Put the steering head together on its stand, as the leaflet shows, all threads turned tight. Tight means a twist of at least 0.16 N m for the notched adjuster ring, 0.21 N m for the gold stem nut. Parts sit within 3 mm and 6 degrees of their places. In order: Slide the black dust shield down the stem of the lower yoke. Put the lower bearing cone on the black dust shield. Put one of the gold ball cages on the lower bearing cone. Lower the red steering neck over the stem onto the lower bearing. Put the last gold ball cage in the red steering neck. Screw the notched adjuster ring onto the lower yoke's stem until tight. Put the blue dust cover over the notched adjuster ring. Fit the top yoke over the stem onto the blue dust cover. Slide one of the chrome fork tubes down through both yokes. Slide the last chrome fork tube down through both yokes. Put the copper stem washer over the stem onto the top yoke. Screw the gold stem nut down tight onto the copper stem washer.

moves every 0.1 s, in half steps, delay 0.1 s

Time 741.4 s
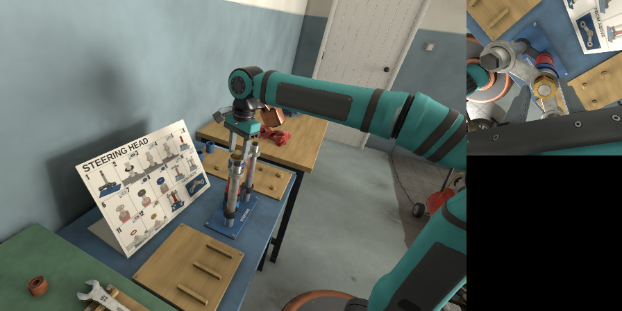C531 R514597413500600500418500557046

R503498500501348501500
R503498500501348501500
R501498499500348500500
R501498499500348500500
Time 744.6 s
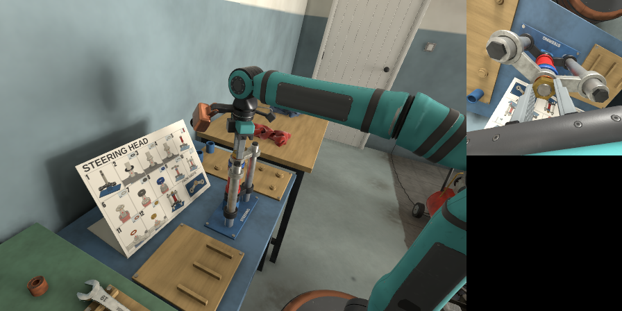C531 R514597413500600500511500401031

R501498499499652501500
R501498499500652503500
R501498499500652503500
R503498500500652503500
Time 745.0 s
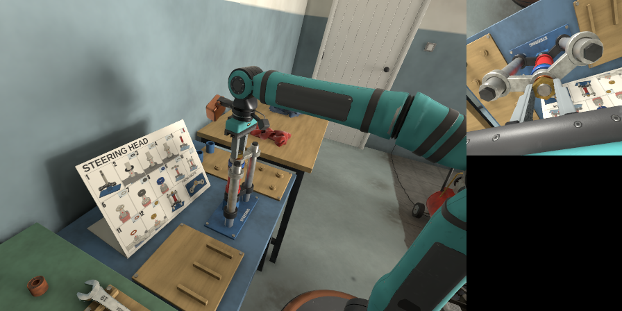C531 R514597413500600500427500432031

R503498500501652501500
R503498500501652501500
R503498500501652501500
R503498500501652501500
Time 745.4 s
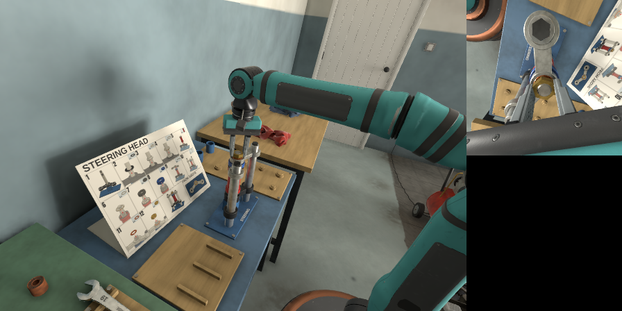C531 R514597413500600500400500498031

R503498500501654501500
R503498500501654501500
R503498500501652501500
R503498500500652500500
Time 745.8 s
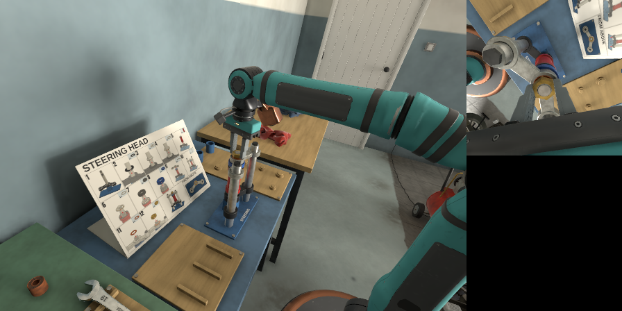C531 R514597413500600500439500580031

R503498500500652500500
R503498500500652500500
R503498500500650500500
R503498500500614500500
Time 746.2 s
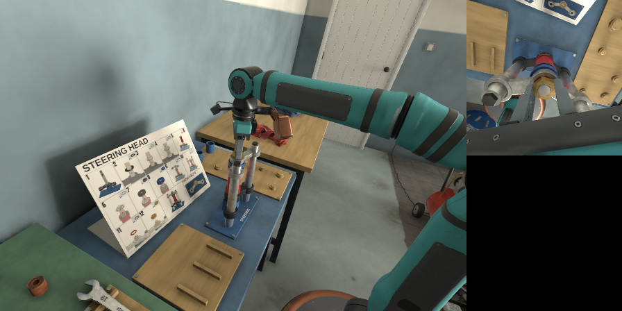C531 R514597413500600500518500598031

R503498500500570500500
hold
hold
hold
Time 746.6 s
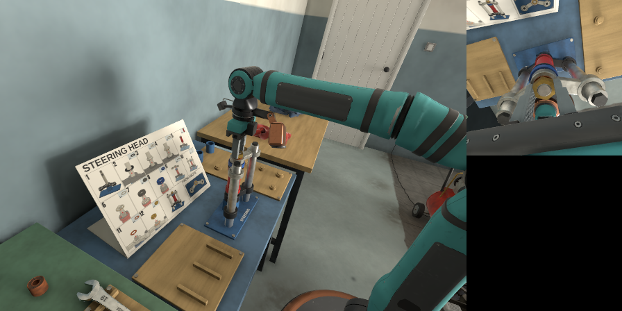C531 R514597413500600500546500589031

hold
R504498498500500500515
hold
hold
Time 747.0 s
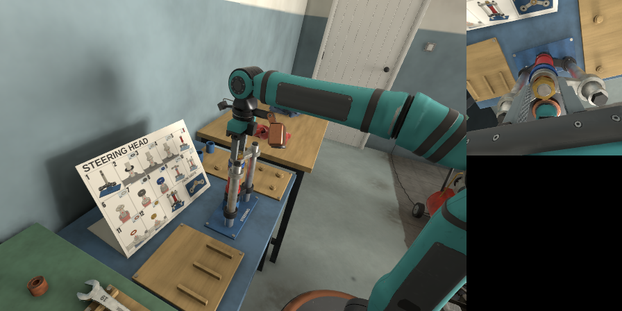C531 R514597413500600500546500589046

R501498499
R501498499500498500500
R501498499500464500500
R501498499500418500500
R501498499501378501500
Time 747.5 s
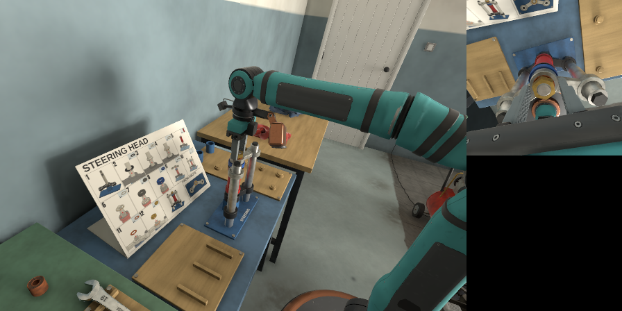C531 R514597413500600500543500590046

R501498499501358501500
R501498499501350501500
R503498500501348499500
R503498500501348499500
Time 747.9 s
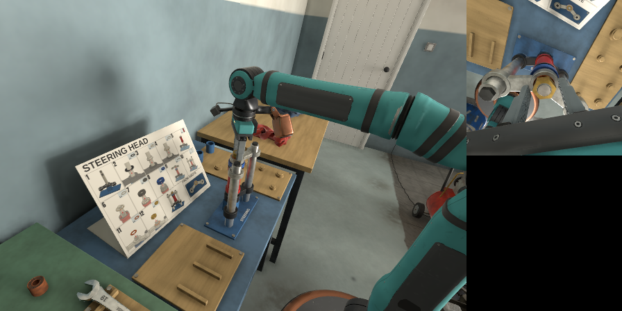C531 R514597413499600500475500597046

R501498499501348499500
R501498499501348501500
R501498499501348501500
R501498499501348501500
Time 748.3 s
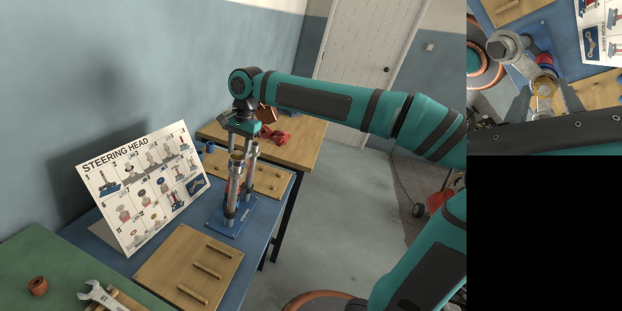C531 R514597413500600500407500537046

R501496499500348500500
R501496499500348500500
R503498500500348500500
R503498500500348500500
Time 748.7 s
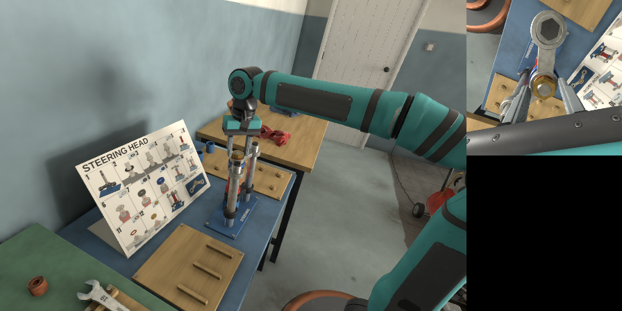C531 R514597413500600500406500466046

R503498500500348500500
R501498499500348500500
R501498499499348501500
R501498499499348501500
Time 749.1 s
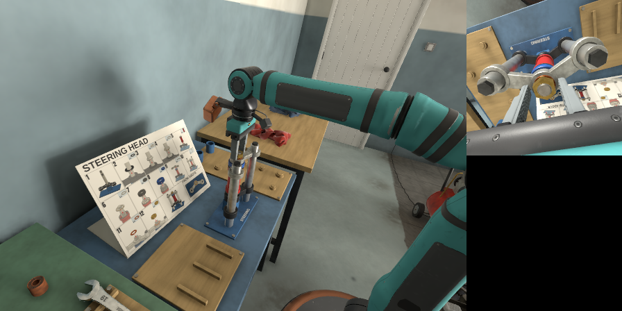C531 R514597413501600500461501408046

R503498500499348501500
R503498500500348500500
R503498500500348500500
R501498499500348500500
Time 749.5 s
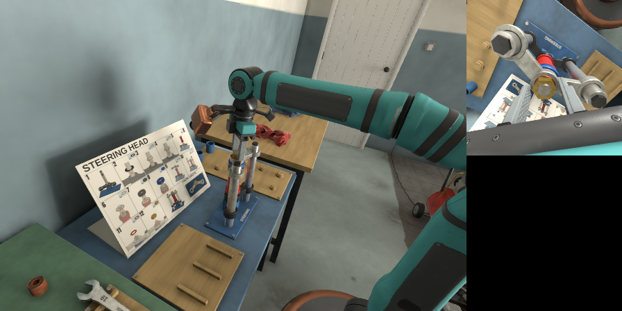C531 R514597413500600500542500409046

R501498499500348500500
R501496499500348500500
R501496499500376500500
R501498499500422500460
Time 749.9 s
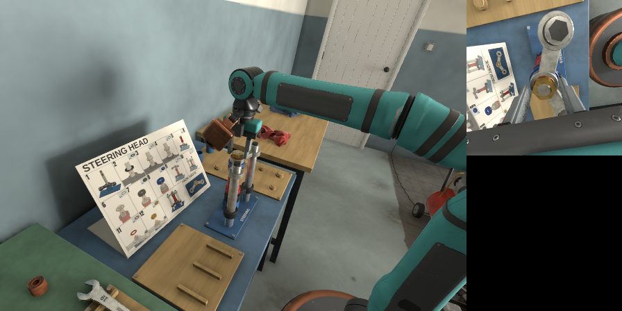C531 R514597413500600500598501480046

R501498499500462500460
R501498499500488500460
R503498500500496500490
R503498500500500500490
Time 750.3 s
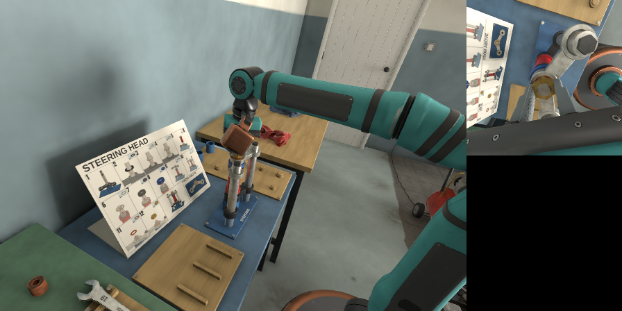C531 R514597413499600500600501504031

R503498500500530500490
R503498500500574500500
R503498500500616500500
R503498500500638500500
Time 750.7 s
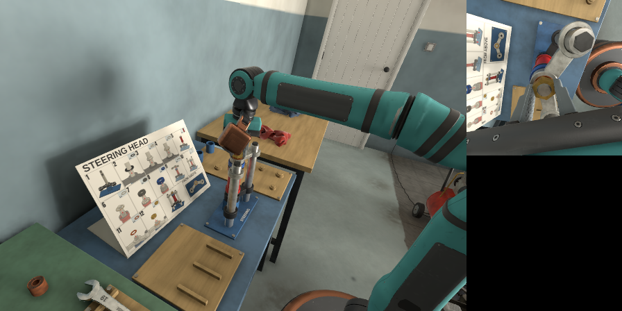C531 R514597413499600500599501483031

R501498499500648500500
R501498499500650500500
R501498499499652501500
R503498500499652501500
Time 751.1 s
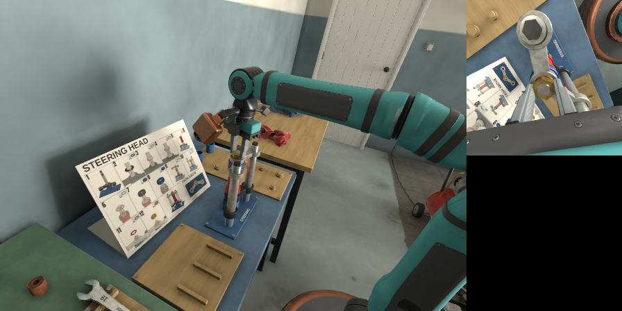C531 R514597413500600501565501424031

R503498500499652501500
R503498500499652501500
R503498500500652500500
R503498500500652500500
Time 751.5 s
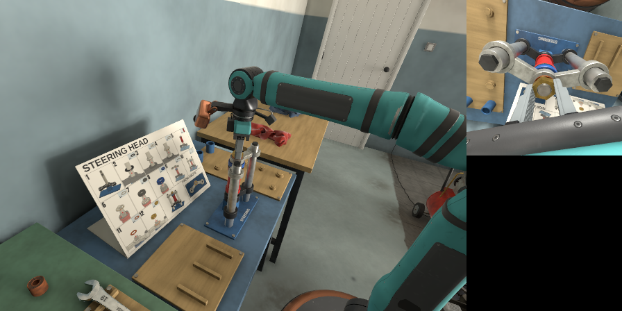C531 R514597413500600500478500402031

R503498500500652500500
R503498500500652500500
R503498500500654500500
R503498500500654500500
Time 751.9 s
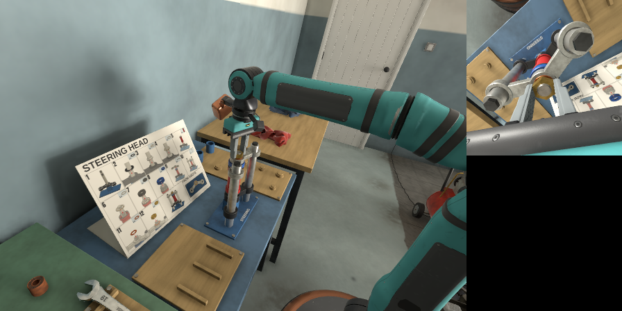C531 R514597413500600500413500450031

R503498500500652500500
R503498500500652500500
R503498500500652500500
R503498500500652500500
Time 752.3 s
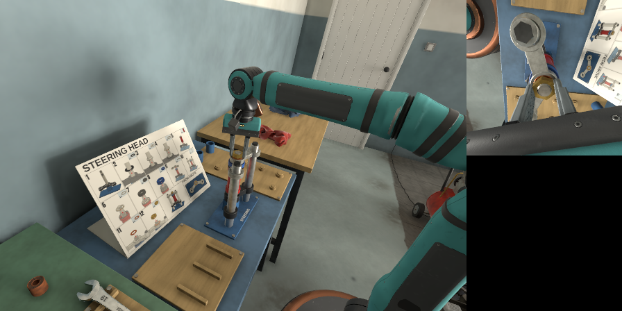C531 R514597413500600500405500531031

R503498500500652500500
R503498500501652501500
R503498500501652501500
R503498500501652501500
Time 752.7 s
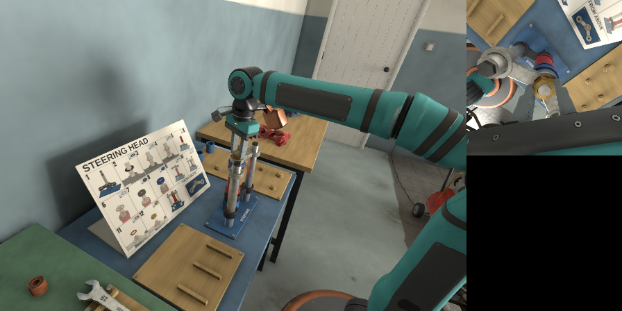C531 R514597413500600500449500586031

R503498500501652501500
R503498500501632501500
R503498500501588501500
R503498500501546501500
